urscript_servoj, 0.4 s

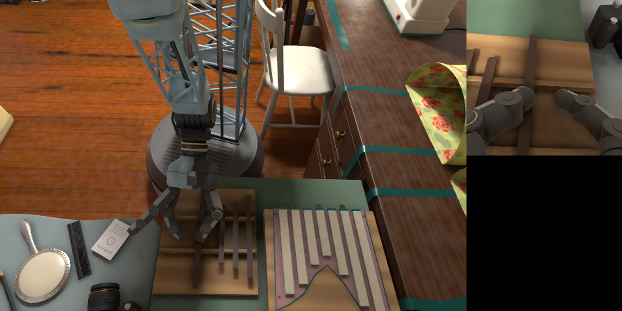R joints -19 81 6 115 9 -68 82, 633 239 46, 75 19 -64, 29 -96 5, 20, tips 0 -23 176, 30 122 159, 0 21 178, -30 122 159. Torso joints 772. Camera 852 396 706, -56 -16 -81, -30 95 2
servoj([-0.3371, 1.4218, 0.1128, 2.0153, 0.1606, -1.1854, 1.4286])
rq_move(221)
set_thumb([0.000, -0.023, 0.176])
set_index([0.030, 0.122, 0.159])
set_middle([0.000, 0.021, 0.178])
set_ring([-0.030, 0.122, 0.159])
set_torso([0.772])

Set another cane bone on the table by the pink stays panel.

servoj([-0.3580, 1.4006, 0.1153, 1.9922, 0.1899, -1.1420, 1.4208])
rq_move(222)
set_thumb([0.000, -0.022, 0.176])
set_index([0.030, 0.125, 0.157])
set_ring([-0.030, 0.126, 0.156])
set_torso([0.771])
